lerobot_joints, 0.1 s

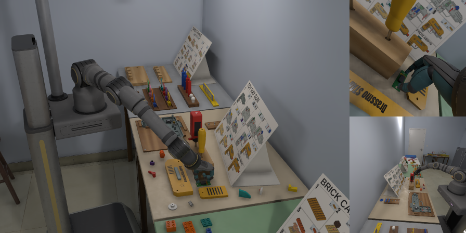R joints 73 82 19 43 24 47 -74, 392 -469 22, 2 16 -99, 98 -18 -1, 19, tips 12 17 104, 13 61 105, 6 36 62. Torso joints 580. Base. Camera -127 -1506 901, 32 83 -46, 93 -37 -1
{"j1.pos": 73.5, "j2.pos": 81.8, "j3.pos": 19.2, "j4.pos": 43.4, "j5.pos": 23.7, "j6.pos": 46.6, "j7.pos": -74.5, "grip.pos": 23, "thumb_x.pos": 12.4, "thumb_y.pos": 17.5, "thumb_z.pos": 104.4, "index_x.pos": 12.6, "index_y.pos": 60.9, "index_z.pos": 105.0, "middle_x.pos": 5.7, "middle_y.pos": 36.4, "middle_z.pos": 62.5, "t1.pos": 580.0, "forward.pos": 0.0, "left.pos": 0.0, "turn_left.pos": 0.0}

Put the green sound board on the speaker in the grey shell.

{"j1.pos": 73.4, "j2.pos": 82.9, "j3.pos": 19.3, "j4.pos": 42.9, "j5.pos": 23.7, "j6.pos": 46.2, "j7.pos": -74.9, "grip.pos": 23, "thumb_x.pos": 12.4, "thumb_y.pos": 17.2, "thumb_z.pos": 104.5, "index_x.pos": 12.1, "index_y.pos": 60.3, "index_z.pos": 104.8, "middle_x.pos": 5.7, "middle_y.pos": 36.4, "middle_z.pos": 62.6, "t1.pos": 580.0, "forward.pos": 0.0, "left.pos": 0.0, "turn_left.pos": 0.0}
